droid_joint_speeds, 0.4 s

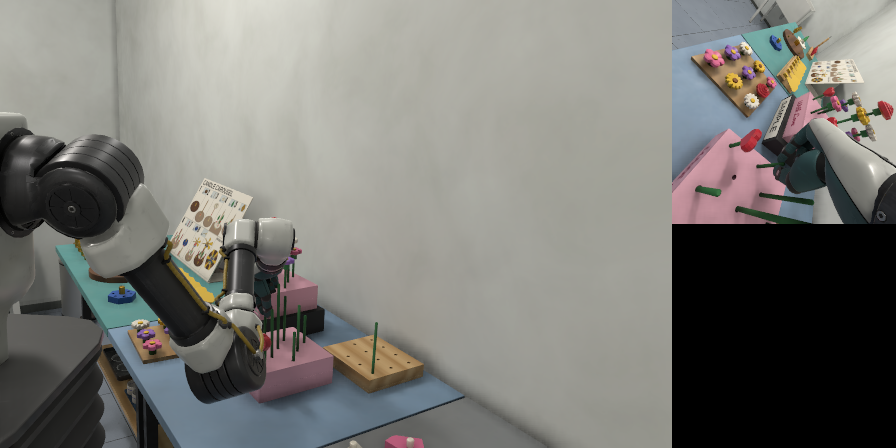R joints 19 25 104 32 -81 -30, 529 -340 124, 14 -22 -97, 84 54 0, 0, tips 15 37 124, 16 56 125, 7 44 69, -10 41 61, -22 40 55. Torso joints 362. Base. Camera -632 -452 587, 98 -3 -22, -2 -100 5

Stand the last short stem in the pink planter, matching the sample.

[0.16, 0.11, 0.17, 0.11, -0.29, 0.14, 0.95, 0.002, -0.011, 0.001, -0.003, 0.017, 0.000, 0.000, 0.000, 0.003, 0.000, 0.000, 0.003, -0.001, 0.000, 0.003, 0.000, 0.000, 0.000, 0.000]
